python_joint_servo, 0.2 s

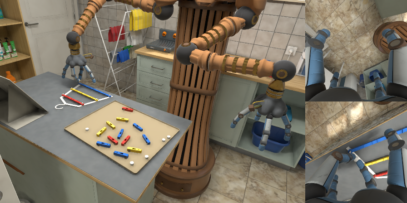R joints 107 100 -127 104 92 -52 -15, 302 -762 62, 0 0 -100, 99 12 0, 11, tips 0 -16 178, 116 0 177, 0 14 178, -116 0 177. L joints -41 71 92 116 -72 -97 16, 579 376 151, 0 0 -100, 0 -100 0, 195, tips 0 110 179, 110 0 179, 0 -110 179, -110 0 179. Torso joints 456. Base. Camera 1440 141 704, -83 -25 -50, -32 94 6
right.servo_j([1.869, 1.754, -2.214, 1.814, 1.614, -0.903, -0.253])
right.gripper.move(0.011)
right.move_thumb(0.000, -0.016, 0.178)
right.move_index(0.116, 0.000, 0.177)
right.move_middle(0.000, 0.014, 0.178)
right.move_ring(-0.116, 0.000, 0.177)
left.servo_j([-0.715, 1.244, 1.602, 2.022, -1.261, -1.687, 0.276])
left.gripper.move(0.195)
left.move_thumb(0.000, 0.110, 0.179)
left.move_index(0.110, 0.000, 0.179)
left.move_middle(0.000, -0.110, 0.179)
left.move_ring(-0.110, 0.000, 0.179)
torso.move(0.456)
base.move(0.000, 0.000, 0.000)

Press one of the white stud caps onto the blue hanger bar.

right.servo_j([1.864, 1.790, -2.265, 1.796, 1.658, -0.855, -0.283])
right.gripper.move(0.000)
right.move_thumb(0.000, -0.007, 0.173)
right.move_middle(0.000, 0.003, 0.171)
left.servo_j([-0.715, 1.242, 1.603, 2.022, -1.259, -1.686, 0.277])
torso.move(0.457)
